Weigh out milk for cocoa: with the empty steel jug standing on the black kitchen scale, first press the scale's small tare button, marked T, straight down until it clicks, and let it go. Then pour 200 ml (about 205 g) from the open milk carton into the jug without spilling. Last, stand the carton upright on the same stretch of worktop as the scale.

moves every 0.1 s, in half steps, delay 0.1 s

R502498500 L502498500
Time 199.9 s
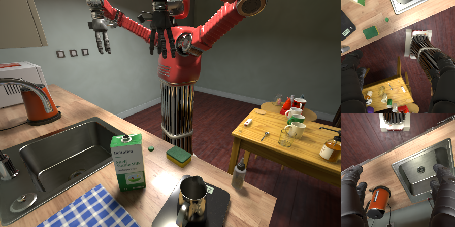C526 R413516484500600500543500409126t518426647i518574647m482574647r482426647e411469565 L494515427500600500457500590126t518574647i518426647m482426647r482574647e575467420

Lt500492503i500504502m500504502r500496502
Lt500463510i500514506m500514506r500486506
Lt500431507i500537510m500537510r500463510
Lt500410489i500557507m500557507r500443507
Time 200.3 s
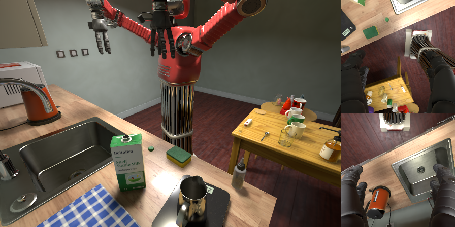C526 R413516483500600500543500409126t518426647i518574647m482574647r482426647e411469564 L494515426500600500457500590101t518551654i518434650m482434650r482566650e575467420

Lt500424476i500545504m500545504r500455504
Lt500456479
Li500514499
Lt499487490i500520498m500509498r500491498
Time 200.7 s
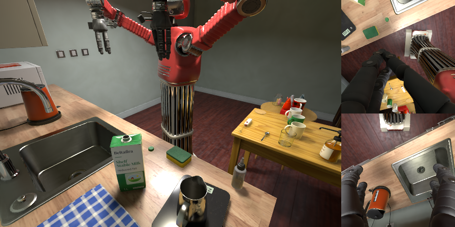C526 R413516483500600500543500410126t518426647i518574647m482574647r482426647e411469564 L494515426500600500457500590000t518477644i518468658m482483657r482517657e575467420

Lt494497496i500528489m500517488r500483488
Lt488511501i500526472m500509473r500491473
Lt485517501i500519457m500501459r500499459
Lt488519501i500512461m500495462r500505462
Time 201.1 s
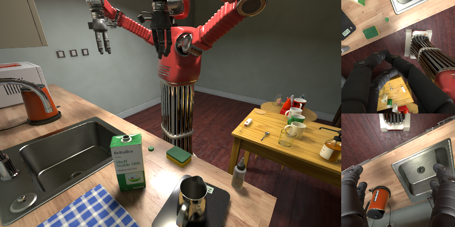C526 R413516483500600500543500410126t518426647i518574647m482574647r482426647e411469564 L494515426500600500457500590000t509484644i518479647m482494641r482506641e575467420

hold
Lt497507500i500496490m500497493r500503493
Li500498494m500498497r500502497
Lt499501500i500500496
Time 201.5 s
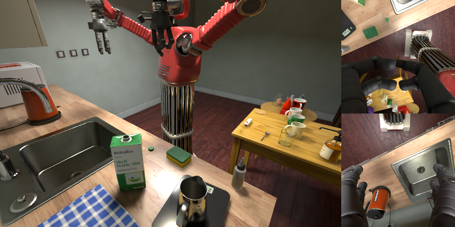C526 R413516483500600500543500410126t518426647i518574647m482574647r482426647e411469564 L494515426500600500457500590000t500501646i518488612m482490610r482510610e575467420

L502504496500498500500
L503514486500496500500t500500501
L504534466502490500500t500499501
L507552445502486500500i500501499
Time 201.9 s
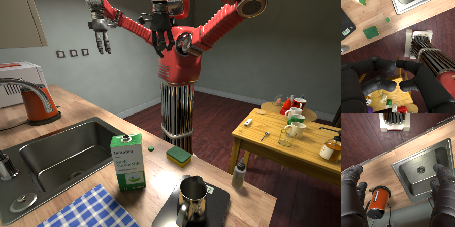C526 R413516484500600500543500410126t518426647i518574647m482574647r482426647e411469564 L495517424500600500455500589000t500501646i518488609m482489608r482511608e576468419

L512566431500482500500t500499500
L513572425500480500500e513538489
L515574425498480500500
L518574429498482500500
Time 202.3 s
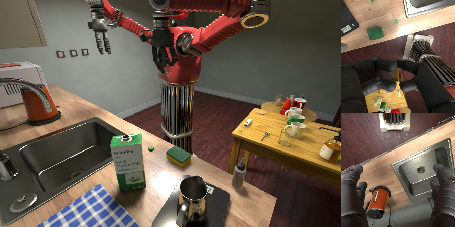C526 R413516483500600500543500410126t518426647i518574647m482574647r482426647e411470564 L496532410500600502444499583000t500500647i518489608m482489608r482511608e578477415

R500496502 L521574427496482500500
L523574426494484500500
L526574428494484500500
L526572430494486502500
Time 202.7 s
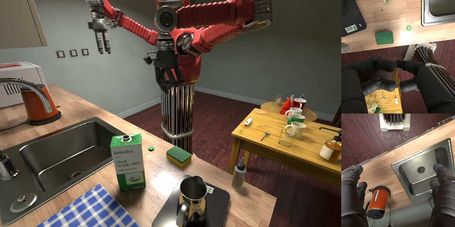C526 R413516483500600500543500410126t518426647i518574647m482574647r482426647e411470564 L500548394500600500434500575000t500500647i518489608m482489608r482511608e580481415

L528574430494486502500
L528574430492488503500
L532574430492490503500
L532572432492492504500
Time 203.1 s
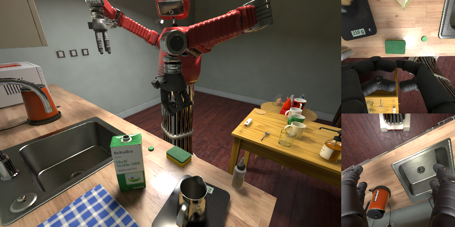C526 R413516483500600500543500410126t518426647i518574647m482574647r482426647e411470565 L506564379499600496427502569000t500500647i518489608m482489608r482511608e579484414

L532574432490492505500
L532574434490492503500
L534574432490492503500
L534574432490494503500
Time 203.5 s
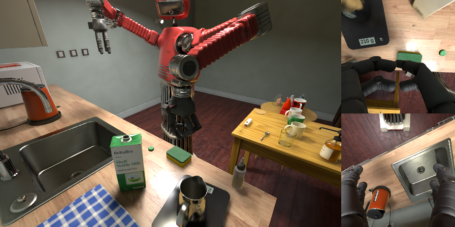C526 R413516484500600500543500410126t518426647i518574647m482574647r482426647e411470565 L512580364497599490423504564000t500500647i518489608m482489608r482511608e578488411

L530566440492496503500
L527558448492496503500
L520540463
L513522477496498500500
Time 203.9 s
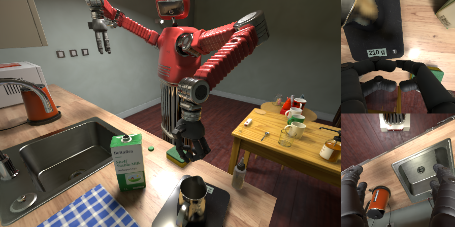C526 R413516483500600500543500410126t518426647i518574647m482574647r482426647e411470565 L518594352495599485421505561000t500500647i518489608m482489608r482511608e575495408

L507508492
L504502498498500500500
hold
hold
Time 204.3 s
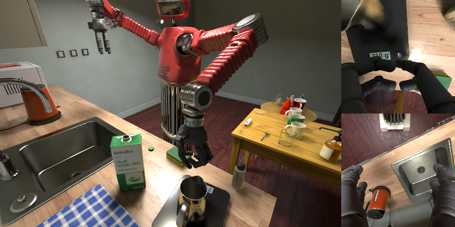C526 R413516484500600500543500410126t518426647i518574647m482574647r482426647e411470564 L519597350495599484421506561000t500500647i518489608m482489608r482511608e575497407

hold
hold
L500496502
L500494502
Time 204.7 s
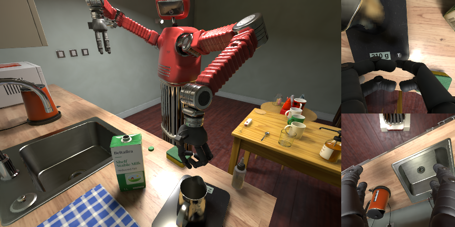C526 R413516484500600500543500410126t518426647i518574647m482574647r482426647e411470564 L519596350495599484421506561000t500500647i518489608m482489608r482511608e575497407

hold
hold
hold
L502516500
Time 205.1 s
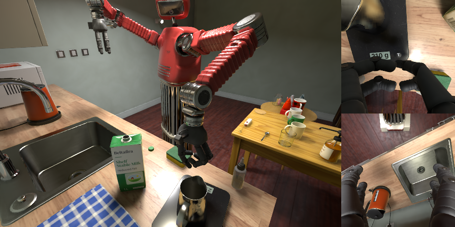C526 R413516484500600500543500410126t518426647i518574647m482574647r482426647e411470564 L519596350495599484421506561000t500500647i518489608m482489608r482511608e575497407

L504536498
L504548498
L504548498
L502540502
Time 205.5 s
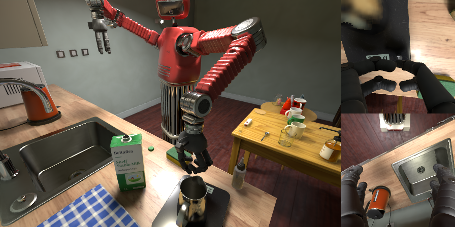C526 R413516483500600500543500410126t518426647i518574647m482574647r482426647e411470564 L519604349495599484421506561000t500500647i518489608m482489608r482511608e573500406

L502528502
L500520502
L500518500
L502516500
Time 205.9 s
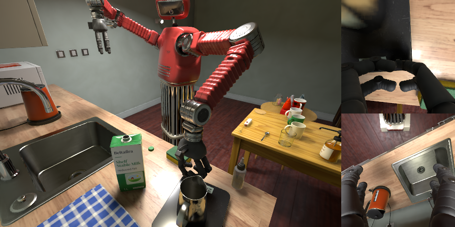C526 R413516484500600500543500410126t518426647i518574647m482574647r482426647e411470564 L519610350495599484421506561000t500499646i518489608m482489608r482511608e572504405

L504518500
L506518498
L506516498t500504502
L506510498t500504503
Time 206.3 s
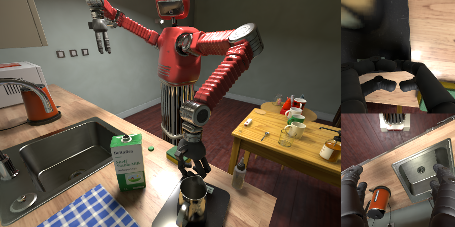C526 R413516484500600500543500410126t518426647i518574647m482574647r482426647e411470564 L519610350494598483421506561000t500497645i518489608m482489608r482511608e571505405

L506502498t500505503
L506490498t500506504
L504478500
L502460502t500505503
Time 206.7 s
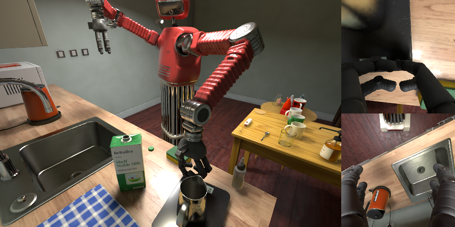C526 R413516484500600500543500409126t518426647i518574647m482574647r482426647e411470564 L519609349495598483421506561000t500500647i518489608m482489608r482511608e572504405

L500444502t500500499
L500442502t500498498
L502450500t500497498
L502470500
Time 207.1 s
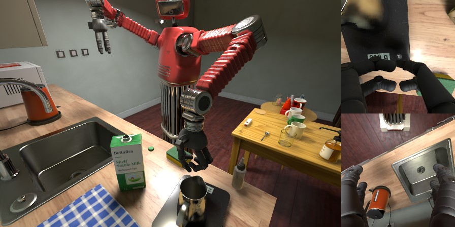C526 R413516484500600500543500410126t518426647i518574647m482574647r482426647e411470564 L519599350495598483421506561000t500501647i518489608m482489608r482511608e574499407

L500488500
hold
hold
hold
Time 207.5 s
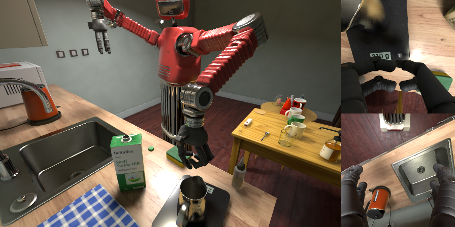C526 R413516484500600500543500410126t518426647i518574647m482574647r482426647e411470564 L519597349495599484421506561000t500500647i518489608m482489608r482511608e574497407

hold
hold
L502498500
hold
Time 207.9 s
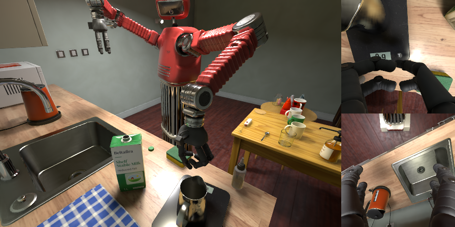C526 R413516484500600500543500410126t518426647i518574647m482574647r482426647e411470564 L519597349495599484421506561000t500500647i518489608m482489608r482511608e574497407

hold
hold
Lt501504502i500499504m500499504r500501504
Lt505522506i500491521m500490521r500510521
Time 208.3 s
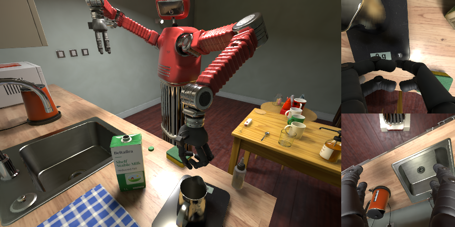C526 R413516484500600500543500410126t518426647i518574647m482574647r482426647e411470564 L519597349495599484421506561000t500500647i518489608m482489608r482511608e574497407

Lt511547507i500467537m500467537r500533537
Lt513556502i500451533m500450533r500550533
Lt512548495i500449516m500448516r500552516
Lt507528493
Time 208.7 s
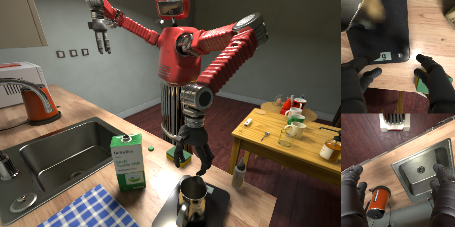C526 R413516484500600500543500410126t518426647i518574647m482574647r482426647e411470564 L519597349495599484421506561086t512552654i518450648m482450648r482550648e574497407

Lt505515494i500484498m500485498r500515498
hold
Lt501503499
L498498502496500502500t500496500i500504500m500503500r500497500
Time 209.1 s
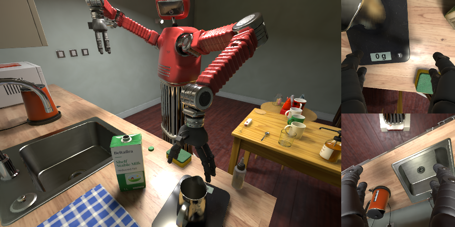C526 R413516484500600500543500410126t518426647i518574647m482574647r482426647e411470564 L519597349495599484421506561126t519574646i518426647m482427647r482573647e574497407

L492496506492502504500t500492500i500508500m500507500r500493500
L483494513487508509500t500489500i500510500m500510500r500490500
L471492520479512513500t500490500i500510500m500510500r500490500
L465492524475516520500t500492500i500504500m500504500r500496500
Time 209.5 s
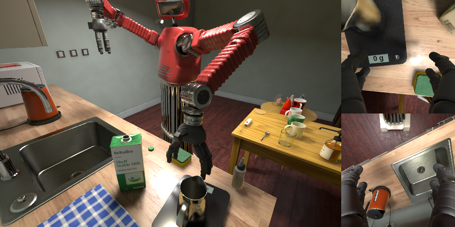C526 R413516483500600500543500410126t518426647i518574647m482574647r482426647e411470564 L516596351490597477423507563112t518564647i518436647m482436647r482564647e575495408

L467492522475518524500i500504500m500504500r500496500
L473492518478520525500t500502500i500503500m500504500r500496500
L475494514480522527500t500501500
L477494510482524527500t500502500i500501500m500501500r500499500
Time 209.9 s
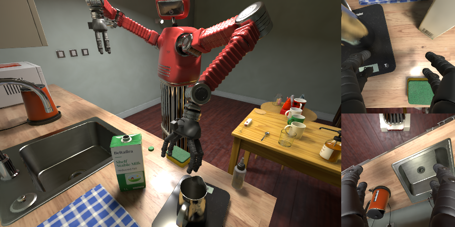C526 R413516484500600500543500410126t518426647i518574647m482574647r482426647e411470564 L509595355470588463431506572102t518560647i518441647m482441647r482559647e578489411

L478496505484526527500t500491501i500514501m500513501r500487501
L478496503486528527500t500499500i500501500m500500499r500500499
L476496502488528527500t500496500i500505500m500505500r500495500
L474496498490528527500t500503499i500494499m500494499r500506499
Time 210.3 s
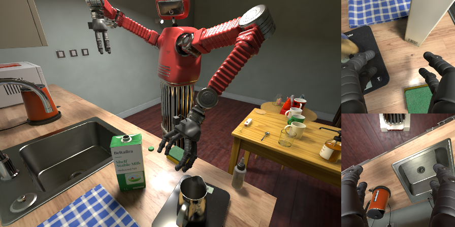C526 R413516484500600500543500410126t518426647i518574647m482574647r482426647e411470564 L504594356447576463445502583093t518556647i518447648m482447647r482553647e582491413

L472496496490528527500
L471496492490528527500
L465494490490530527500
L461492490492530525500
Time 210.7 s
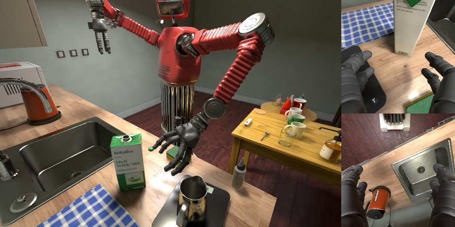C526 R413516484500600500543500410126t518426647i518574647m482574647r482426647e411470564 L497593355426561471463500593099t518558647i518443647m482443647r482557647e582497411

L457492491494530524500
L461492490493526520500
L472494494495516514500
L484494497497508508500
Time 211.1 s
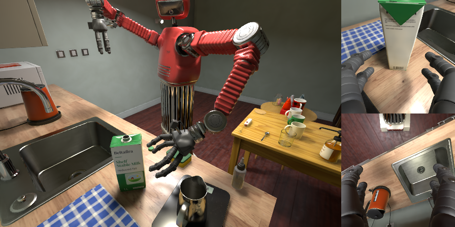C526 R413516483500600500543500410126t518426647i518574647m482574647r482426647e411470565 L488592353413548484482500598099t518558647i518443647m482443646r482557647e576504407

hold
hold
hold
L488500499t500495500i500502500m500502500r500498500
